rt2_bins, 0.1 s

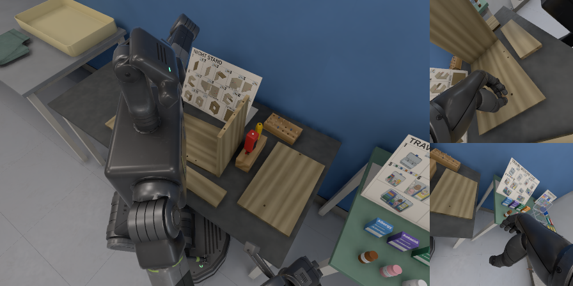R 337 -338 333, 1 0 -100, 90 43 1, 74, tips 15 2 124, 21 91 125, 4 91 125, -12 92 122, -28 94 108. L -61 385 84, -6 3 -100, -82 57 6, 1, tips 15 -39 124, 24 -57 125, 6 -55 125, -10 -40 64, -21 -39 58. Base. Camera 136 -400 1050, 4 56 -83, 100 -7 0

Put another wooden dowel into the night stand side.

0 128 128 128 128 128 128 58 128 128 128 128 128 128 128 128 128 128 128 128 128 128 128 130 126 122 127 125 128 255 128 128 128 128 128 128 128 128 128 128 128 128 128 128 128 128 128 128
